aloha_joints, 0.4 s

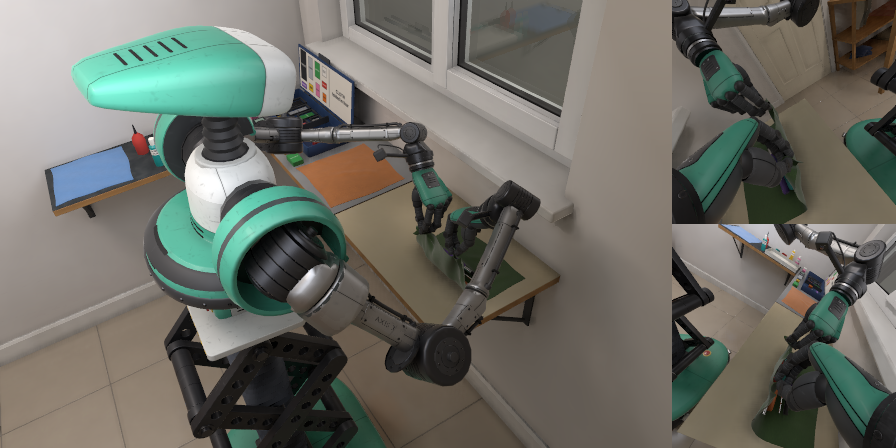R joints 40 28 -29 94 78 -96 -48, 446 -103 134, -16 0 -99, 0 100 0, 0, tips 15 46 121, 23 56 125, 6 52 123, -10 43 56, -22 42 51. L joints 56 32 -58 91 90 -75 -42, 443 26 114, -17 -1 -99, 0 100 -1, 0, tips 16 -44 122, 23 -56 125, 6 -55 124, -10 -43 56, -22 -42 51. Torso joints 276. Base. Camera -101 -771 956, 29 71 -65, 88 -45 -10
[0.984, 0.563, -1.018, 1.585, 1.565, -1.317, -0.726, 0.00, 0.016, -0.044, 0.122, 0.023, -0.056, 0.125, 0.006, -0.055, 0.124, -0.010, -0.043, 0.056, -0.022, -0.042, 0.051, 0.701, 0.489, -0.503, 1.644, 1.354, -1.684, -0.836, 0.00, 0.015, 0.046, 0.121, 0.023, 0.056, 0.125, 0.006, 0.052, 0.123, -0.010, 0.043, 0.056, -0.022, 0.042, 0.051, 0.276, 0.000, 0.000, 0.000]

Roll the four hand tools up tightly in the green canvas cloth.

[0.985, 0.561, -1.018, 1.583, 1.567, -1.318, -0.727, 0.00, 0.017, -0.053, 0.118, 0.022, -0.049, 0.122, 0.005, -0.051, 0.121, -0.010, -0.043, 0.056, -0.021, -0.042, 0.051, 0.701, 0.488, -0.504, 1.643, 1.354, -1.684, -0.836, 0.00, 0.017, 0.052, 0.118, 0.022, 0.051, 0.122, 0.006, 0.051, 0.122, -0.010, 0.043, 0.056, -0.022, 0.042, 0.051, 0.276, 0.000, 0.000, 0.000]
